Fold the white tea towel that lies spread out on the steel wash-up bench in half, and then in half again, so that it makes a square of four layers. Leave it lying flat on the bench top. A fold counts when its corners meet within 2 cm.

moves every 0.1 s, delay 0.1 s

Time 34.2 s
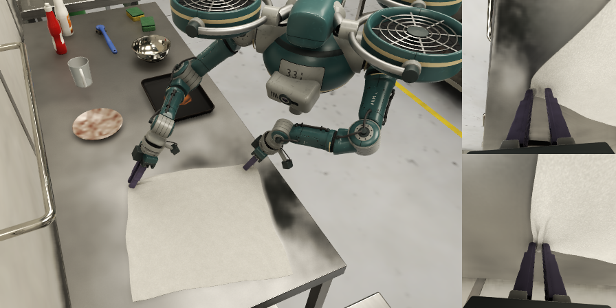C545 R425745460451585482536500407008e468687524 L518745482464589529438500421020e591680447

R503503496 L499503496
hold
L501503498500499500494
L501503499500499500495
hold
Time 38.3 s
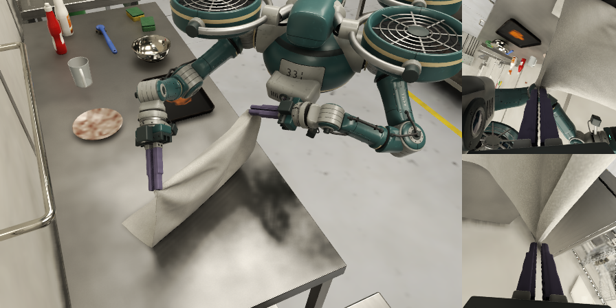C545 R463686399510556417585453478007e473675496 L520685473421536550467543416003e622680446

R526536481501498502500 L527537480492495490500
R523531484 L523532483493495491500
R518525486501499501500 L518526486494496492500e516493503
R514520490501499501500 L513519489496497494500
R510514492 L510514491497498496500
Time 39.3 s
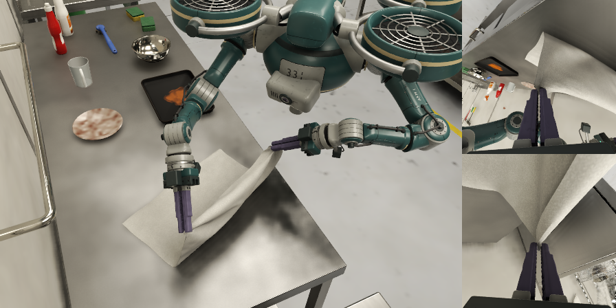C545 R477705388511557419587455480007e482679490 L534704462426556536483535408003e633677449

hold
hold
hold
hold
R491503506502500501500 L493503505500500502500
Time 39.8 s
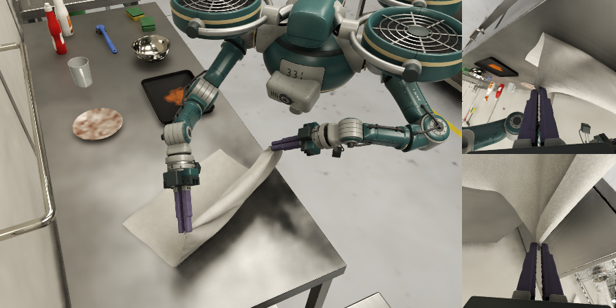C545 R477705388511557419587455480007e482679490 L534704462426557536483536408003e633677449

R482506513503501502500 L486507510499501504500
R471510520505502504500 L477511516499502505500
R465514525507503504500 L472514519499502506500
R459516528508504505500 L467516523499502507500
R457517529508504505500 L464518525498502508500
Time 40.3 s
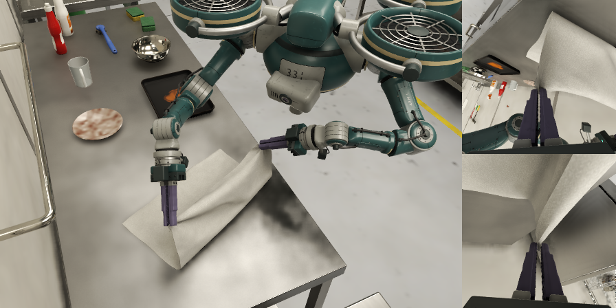C545 R462710398504565424589463473007e476680496 L522710471422550538477533408003e624685450

R457519529508503506500 L462519526497502507500
R458520528507502506500 L461520526496501505500
R459521527506502507500 L460521526495501504500
R462522526505502507500 L461522526494501503500
R468523522505502508500 L467523523492501500500
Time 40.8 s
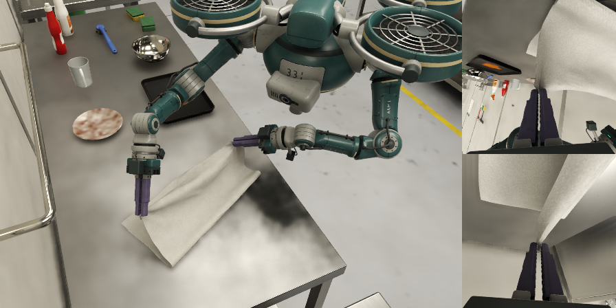C545 R441721413494574433591476465007e471679503 L502720485419545537471524407003e606696458

R474525519505502510500 L474525519489502496500
R481525515505501511500 L481526515485502492500
R486524512504500511500 L486525512484502490500
R489524509503500510500 L489523509486502491500
R491524507502501508500 L491524507490502493500
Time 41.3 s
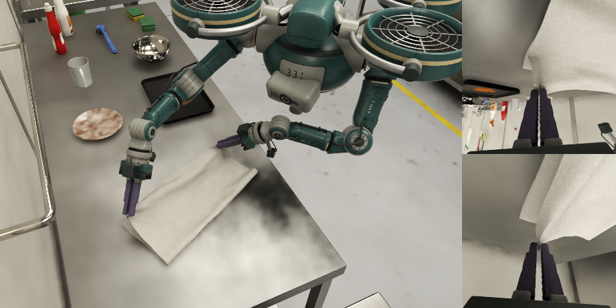C545 R431733421479576438593495463007e471682506 L492733493426562528469505405003e591698465

R493524506 L493524506494501496500
R494523505501500502500 L494524505
R496519504500500501500 L496519504
R498513501 L498513501
R499508500 L499508501
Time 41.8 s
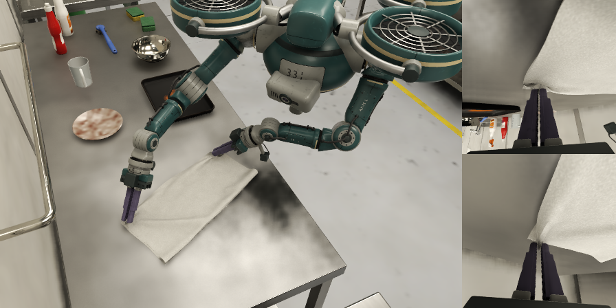C545 R429744423476576439593500463007e473684504 L490743495429565525468501405003e587699469

R500504499500500500525 L500505500500500499529
L502503501
R499502499 L503502502
L504502504
R499500498 L505502504
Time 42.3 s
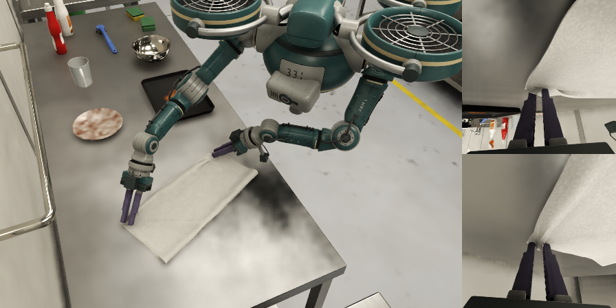C545 R428745422476576439593500463022e474683502 L490744496429566525468501405018e587700470

L505503504
R500501499 L505503504
hold
R500499500 L503501502
R500494500 L502496501
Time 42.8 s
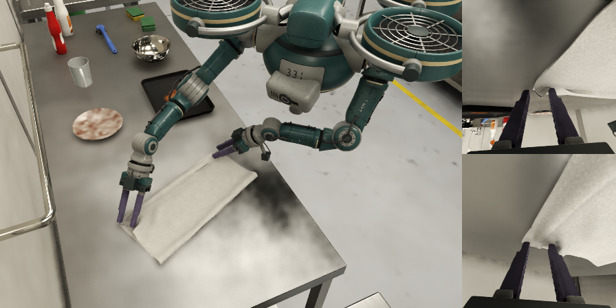C545 R428745422476576439593500463032e474682501 L491744497429565525468501405032e588700471

R500489500 L502490500
R500490500 L500490499
hold
hold
hold
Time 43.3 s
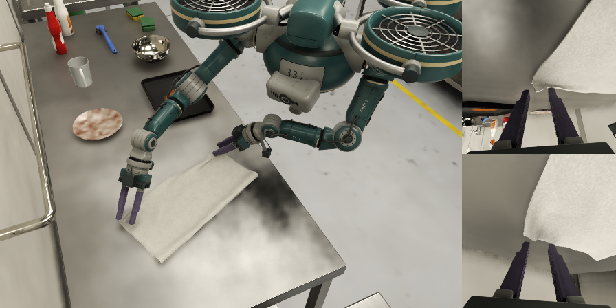C545 R428741422476576440593500463032e473682503 L492741497429566525468502405032e588700470

R506494507500494498508 L503494496501502500508
R514487515501487497500e485501527 L506487491502504500500
R523482524502479497500 L509481486504505500500
R530480530502473496500 L511479483505506499500
R536480537502469496500 L515480481504508499500
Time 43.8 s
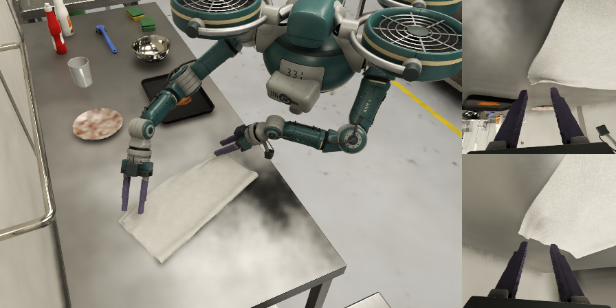C545 R437735431495578437599496488040e467682516 L495735492431565532462506408040e591696462

R539483540501467497500 L517484480503509500500
R541488543499467498500 L519488480502509500500
R541491545498468499500 L519491481501509501500
R542495546497469499500 L519495482500508501500
R542498547496469498500 L521500482499508501500
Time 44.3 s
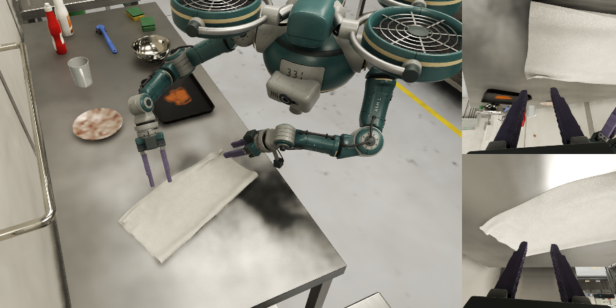C545 R457729452530577444591495541040e462678536 L504729482437564544448508415040e598690452

R541504546495471498500 L521505483498508502500
R540507546495473498500 L521508484498508503500
R540509546495476497500 L521510487498507502500
R539509546495479496500 L522510488498506501500
R538509547495482496500 L524510490498505501500
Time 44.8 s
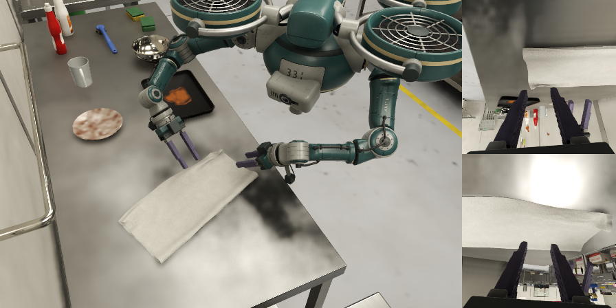C545 R477732475555571456564498577040e464675551 L515732474441563550438503422040e606689450

R536508546496485496500e511496528 L524509490498504501500
R531508542497488496500e511497524 L521508492498504501500
R526506536497490497500 L518507493
R521505528498492497500 L515505495499502500500
R516504521499493498500 L511504496499502500500
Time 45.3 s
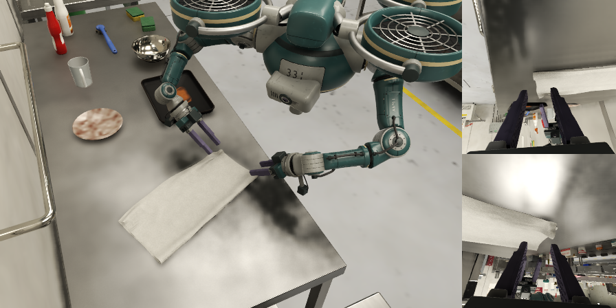C545 R493736495567565464547500588040e471674563 L526736470443564552433500426040e613689451

R508502511 L506502497
L502501499
R500500501
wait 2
L490501500
L481502500
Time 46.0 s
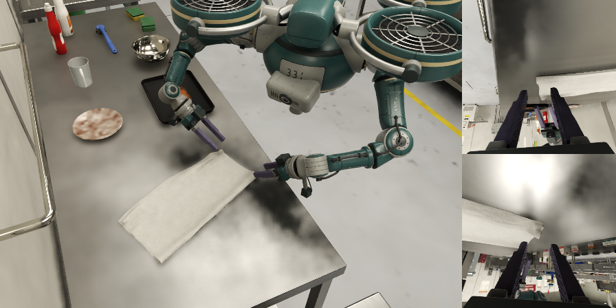C545 R495736498569564467544500590040e472674565 L527737469443564552432500426040e613689451

L479502501
L484501500
L491501500
hold
L500500500
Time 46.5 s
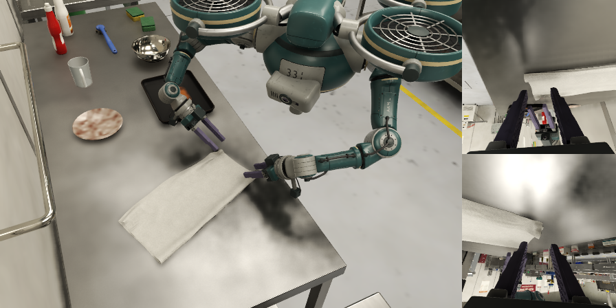C545 R495736498569564467544500590040e472674565 L519737469443564552432500426040e606690451

hold
hold
L500505500
L500514500500499500500
L500519500
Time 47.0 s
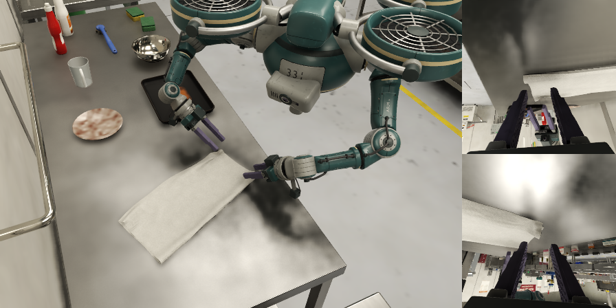C545 R495736498569564467544500590040e472674565 L519740469443564552433500426040e606690452

L500517501
L499511500
L499506501
L499503501
L499503502
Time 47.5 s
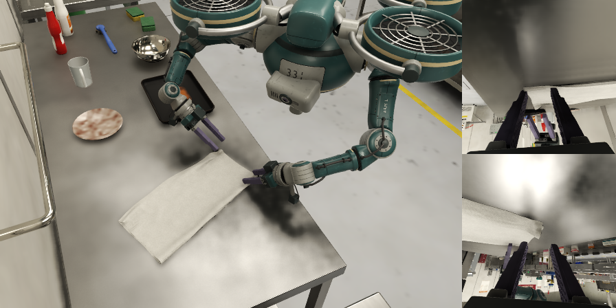C545 R495736497569564467544500590040e472674565 L519745470443563552433500426040e605692454

hold
L500503501
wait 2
L500503500499500499490
L499503498499500499490
L498503497499500499490
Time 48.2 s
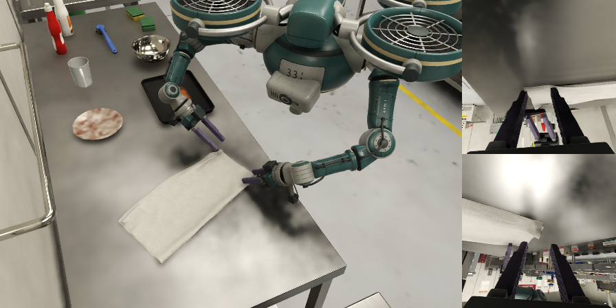C545 R495736498569564467544500590040e472674565 L518745470443564552433500426038e604692454

L497503495499500500490
L496504495499500500490
L496504495499500499490
L497504495499500499490
L497504495
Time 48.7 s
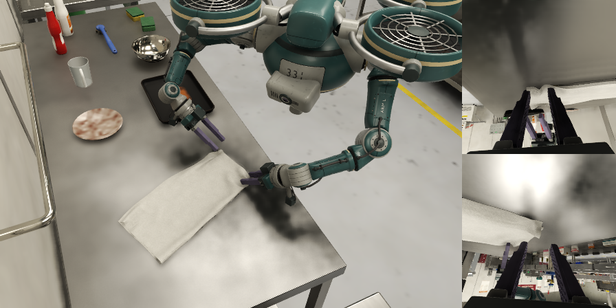C545 R495736497569564467544500590040e472674565 L516745467443563552433500426023e601692453

L499504496499500499490
L500504498499500499490
L500504499499500499490
L501504499499499499490
hold
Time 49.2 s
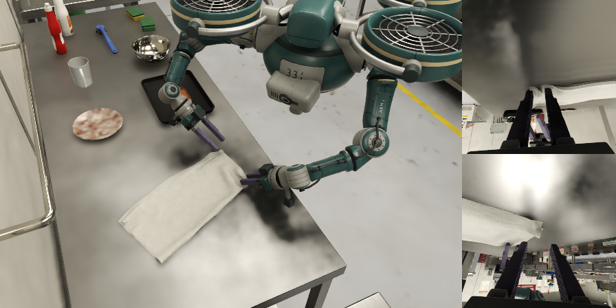C545 R495736497569564467544500590040e472674565 L515745466443564552433500426011e600691453

L501504500499500499495
L501504500499500499495
L501504500499500499495
hold
hold
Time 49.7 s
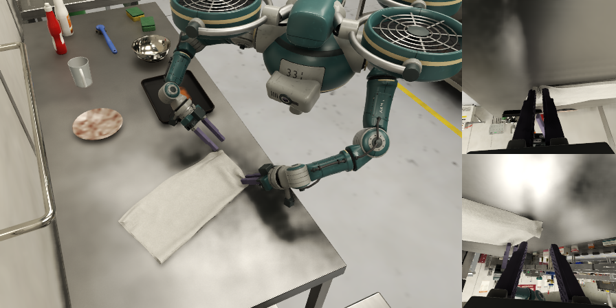C545 R495736497569564467544500590040e472674565 L515745466443564552433500426011e600691453

hold
hold
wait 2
L505500499500501500500
L509499497500503499500
L514499494500504499500
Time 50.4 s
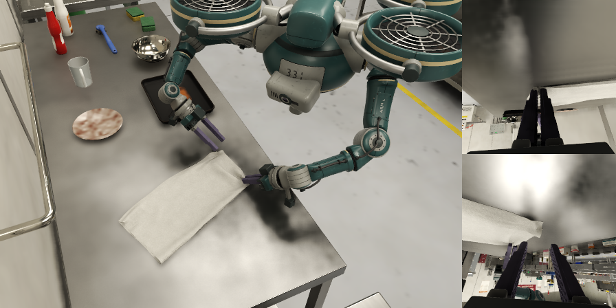C545 R495736498569564467544500590040e472674565 L517744466444564553432500427004e601691453

L516498491499504500500
L517498491499504500500
L517498491500504500500
L516499492500504500500
L514500492500504500500
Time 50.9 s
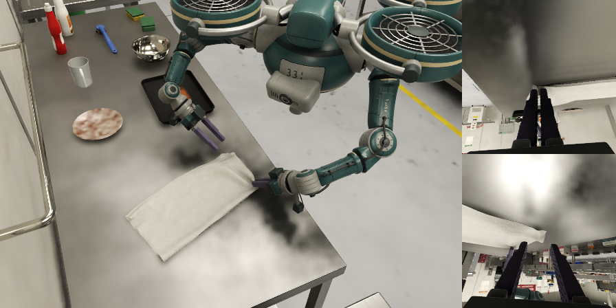C545 R495736498569564467544500590040e472674565 L525744461448564556427500432004e604690451

L511500494500503500500
L509500495500502500500
L506500497
L502500499500501499500
hold
